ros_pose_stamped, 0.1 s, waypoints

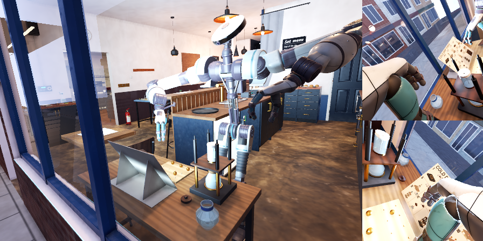R 497 -230 975, -1 -1 -100, 80 60 -1, 99, tips 21 -2 153, 34 117 155, 9 117 155. L 487 393 1156, 19 -17 -97, -73 63 -26, 68, tips 21 -14 153, 34 -102 155, 9 -102 154. Base. Camera 1310 658 1338, -73 -65 -22, -65 76 -6
right_pose: {position: {x: 0.4967, y: -0.2300, z: 0.9753}, orientation: {x: -0.445, y: -0.896, z: 0.005, w: 0.000}}
right_gripper: {position: 0.0991}
right_thumb: {thumb_x: 0.0210, thumb_y: -0.0021, thumb_z: 0.1532}
right_index: {index_x: 0.0339, index_y: 0.1173, index_z: 0.1547}
right_middle: {middle_x: 0.0092, middle_y: 0.1175, middle_z: 0.1546}
left_pose: {position: {x: 0.4867, y: 0.3933, z: 1.1555}, orientation: {x: -0.415, y: 0.901, z: -0.119, w: 0.051}}
left_gripper: {position: 0.0677}
left_thumb: {thumb_x: 0.0213, thumb_y: -0.0140, thumb_z: 0.1532}
left_index: {index_x: 0.0336, index_y: -0.1020, index_z: 0.1546}
left_middle: {middle_x: 0.0087, middle_y: -0.1022, middle_z: 0.1545}
base: {forward: 0.0000, left: 0.0000, turn_left: 0.000}

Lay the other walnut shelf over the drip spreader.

right_pose: {position: {x: 0.5007, y: -0.2551, z: 0.9609}, orientation: {x: -0.425, y: -0.905, z: -0.001, w: -0.003}}
right_thumb: {thumb_x: 0.0211, thumb_y: -0.0021, thumb_z: 0.1533}
right_index: {index_x: 0.0338, index_y: 0.1175, index_z: 0.1546}
right_middle: {middle_x: 0.0092, middle_y: 0.1177, middle_z: 0.1546}
left_pose: {position: {x: 0.4868, y: 0.3934, z: 1.1549}, orientation: {x: -0.413, y: 0.901, z: -0.119, w: 0.050}}
left_gripper: {position: 0.0679}
left_thumb: {thumb_x: 0.0213, thumb_y: -0.0141, thumb_z: 0.1533}
left_index: {index_x: 0.0336, index_y: -0.1022, index_z: 0.1546}
base: {forward: -0.0005, left: 0.0005, turn_left: 0.000}
